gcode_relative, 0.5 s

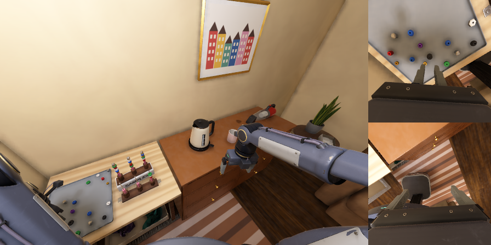R 364 -253 1063, 0 0 -100, 0 -100 0, 110. L 272 545 894, -1 0 -100, -31 -95 1, 23. Base. Camera 59 -4 1568, 80 -4 -60, -5 -100 0

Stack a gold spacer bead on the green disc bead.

T1 G91 G1 X0.0 Y0.8 Z0.2
T2 G91 G1 X-13.8 Y18.1 Z-42.2 A-0.1 B-0.2 C-2.3 S23.3
